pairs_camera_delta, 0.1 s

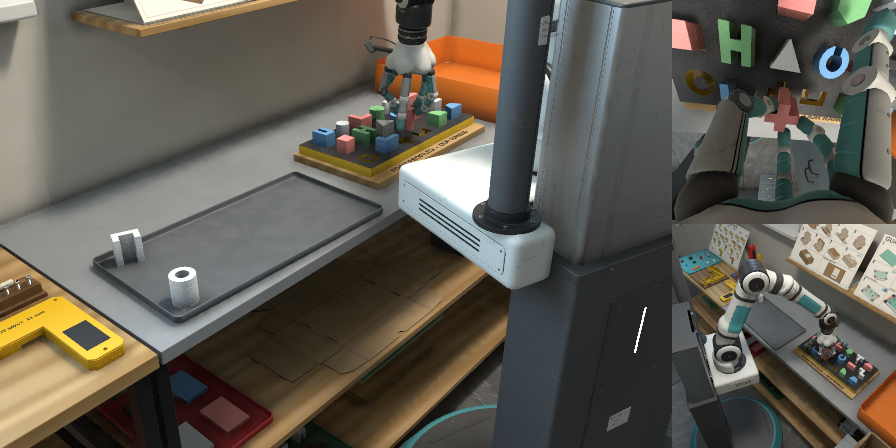R 157 -255 1524, 0 82 57, 100 -5 7, 33, tips 0 -24 147, 107 -34 135, 14 20 147, -15 20 146, -108 -35 134. Base. Camera 1410, -2 -88 -48

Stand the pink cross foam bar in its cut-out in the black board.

position x=+0 y=+12 z=+5 rotation rx=+4.9 ry=-0.2 rz=+0.3 grip=-3 thumb thumb_x=+0 thumb_y=+1 thumb_z=-1 index index_x=+3 index_y=-1 index_z=-3 middle middle_x=+0 middle_y=-2 middle_z=-1 ring ring_x=+1 ring_y=-1 ring_z=+0 little little_x=-3 little_y=-1 little_z=-2 | base forward=+0 left=+0 turn_left=+0.0
